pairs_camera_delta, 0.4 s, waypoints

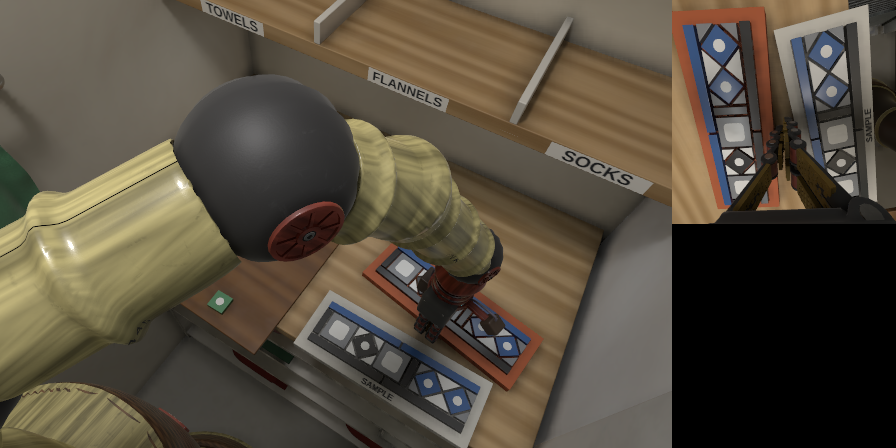R 170 194 849, -4 56 83, -68 59 -44, 0. Base. Camera 845, 3 -56 -83

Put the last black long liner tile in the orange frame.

position x=+0 y=+9 z=+13 rotation rx=+0.1 ry=+0.1 rz=-0.1 grip=+1
